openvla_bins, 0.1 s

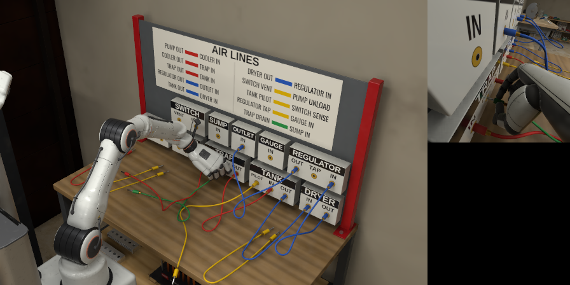R 29 134 2036, 27 57 77, 78 33 -52, 0, tips 19 50 153, 27 78 157, 9 64 89, -14 61 79, -31 59 72. Base. Camera 1251, 0 -85 -53

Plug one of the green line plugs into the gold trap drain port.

130 127 130 128 128 128 0 129 129 128 128 128 128 128 128 128 128 128 128 128 128 128 128 128 128
